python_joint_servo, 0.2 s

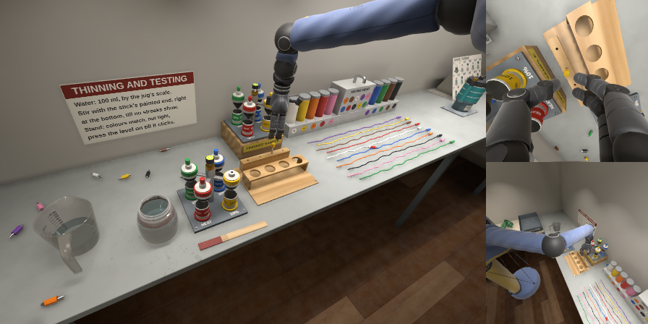R joints 105 60 -125 80 -69 11 -25, 778 -660 166, 0 0 -100, -70 72 0, 22, tips 0 -23 177, 15 21 178, -15 21 178. Torso joints 830. Base. Camera 280 45 695, 53 -57 -63, -69 -72 7
arm.servo_j([1.827, 1.050, -2.188, 1.393, -1.201, 0.189, -0.431])
arm.gripper.move(0.022)
arm.move_thumb(0.000, -0.023, 0.177)
arm.move_index(0.015, 0.021, 0.178)
arm.move_middle(-0.015, 0.021, 0.178)
torso.move(0.830)
base.move(0.000, 0.000, 0.000)

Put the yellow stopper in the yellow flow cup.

arm.servo_j([1.822, 1.048, -2.200, 1.397, -1.181, 0.178, -0.419])
arm.gripper.move(0.023)
arm.move_thumb(0.000, -0.024, 0.176)
arm.move_index(0.015, 0.022, 0.178)
arm.move_middle(-0.015, 0.022, 0.178)
torso.move(0.829)
